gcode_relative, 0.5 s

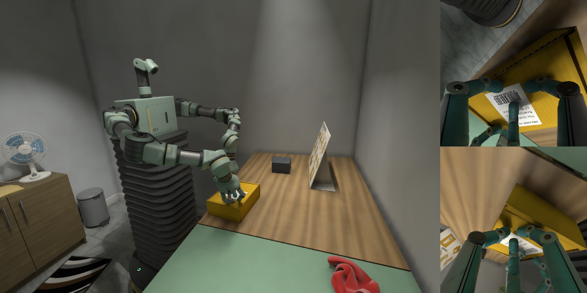R 594 -93 92, 1 47 -88, -100 1 -1, 14, tips 0 -15 146, 13 7 147, -13 8 147. L 506 0 74, -2 -17 -98, 10 98 -17, 37, tips 0 26 132, 23 -14 132, -24 -14 133. Base. Camera 965 -792 561, -50 82 -28, 86 50 -7

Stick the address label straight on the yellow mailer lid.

T1 G91 G1 X0.0 Y0.0 Z0.0 A0.0 B0.0 C0.0 S31.0
T2 G91 G1 X-0.8 Y-8.8 Z-2.5 A5.0 B-0.4 C0.0 S38.9
T2 M100 (thumb) 0.0 0.9 0.7
